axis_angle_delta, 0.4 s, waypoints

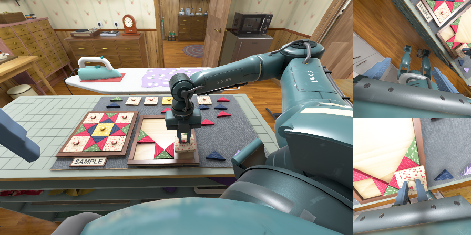R 325 -243 77, -11 -2 -99, -56 -83 8, 20. L 269 106 332, 0 0 -100, 0 -100 0, 110. Base. Head -35 43. Camera 97 -47 465, 60 -42 -68, -58 -82 0

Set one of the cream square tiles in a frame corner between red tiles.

right position: -0.8 0.8 -0.8; rotation: 0.47 0.82 -0.32 0.4; gripper: 1.6
left position: 0.0 0.0 0.0
base: 0.0 0.0 0.0
head: 0.1 0.0
